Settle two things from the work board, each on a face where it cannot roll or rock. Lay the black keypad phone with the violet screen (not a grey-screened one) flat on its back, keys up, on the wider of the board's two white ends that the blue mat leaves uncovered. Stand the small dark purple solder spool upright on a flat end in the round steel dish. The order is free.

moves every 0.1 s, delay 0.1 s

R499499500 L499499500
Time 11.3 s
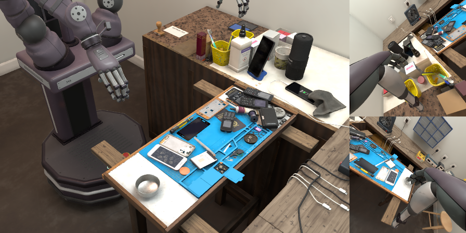C540 R445673488500600500572500430114t515476637i521609641m504609641r487610636l472611618e347576537 L560672639500600500428500570114t515524637i521391641m504391641r487390636l472389618e460581657

Lm500502500
Li498500500m500520499r500512501l500503502
Li496500500m500552482r501549491l498528508
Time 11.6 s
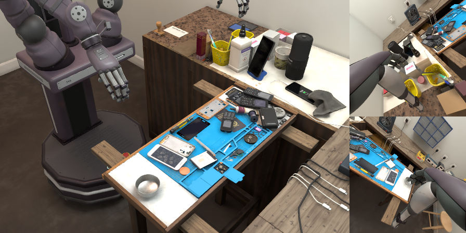C540 R445673488500600500572500430114t515476637i521609641m504609641r487610636l472611618e347576537 L560672639500600500428500570114t515524637i521391641m504393640r487390636l472389618e460581657

Li495500500m502564459r502570464l501567494
Li496500500m503547445r503557438l505574459
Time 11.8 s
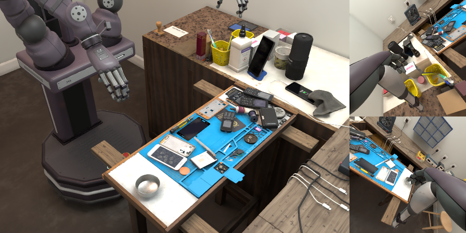C540 R446673488500600500572500430114t515476637i521609641m504609641r487610636l472611618e347576537 L560672639500600500428500570098t515524637i518390641m504432630r488427632l471410625e460581657

Lr502526453l506543439
Lr502505474
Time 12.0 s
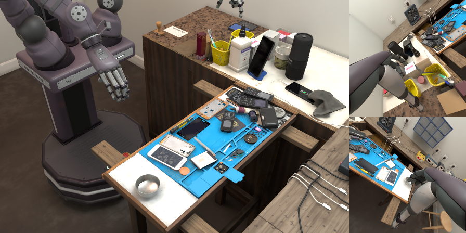C540 R446673488500600500572500430114t515476637i521609641m504609641r487610636l472611618e347576537 L560672639500600500428500570083t515525637i515390641m506463590r490467586l475469594e460581657

Lm500501495r501500491l501497483
Lt500499500i500501500l501499495
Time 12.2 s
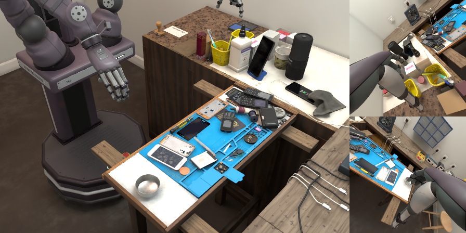C540 R446673488500600500572500430114t515476637i521609641m504609641r487610636l472611618e347576537 L560672639500600500428500570082t515525637i515390641m507465582r491468574l477469566e460581657

R494499497 L499493496500502499500t500489502i500512500
R488499490 L500483490500504499500t500486502i500512500
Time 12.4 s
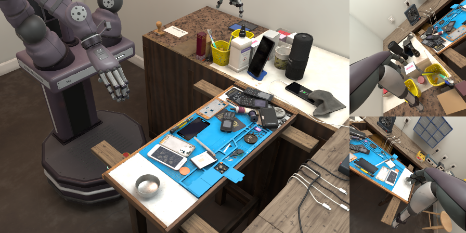C540 R446673488500600500572500430114t515476637i521609641m504609641r487610636l472611618e347576537 L560672639500600500428500570081t515524637i515392641m507465580r491468571l477469563e460581657

R479499481 L502472477501508499500t500485502i500512500
R472499474 L504464464501512498500i500512500
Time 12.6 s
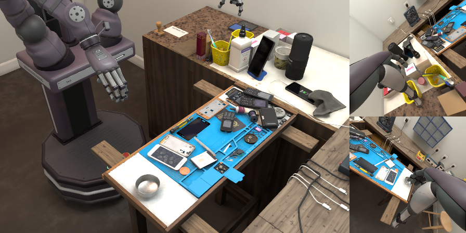C540 R444672487500600500572500430114t515476637i521609641m504609641r487610636l472611618e347576537 L560669637500600500430500571065t515514639i515402641m507465580r491468570l477469563e460581657

R467499468 L506467450502515498500i500512500
R465499466 L508475442502515498500i500512500
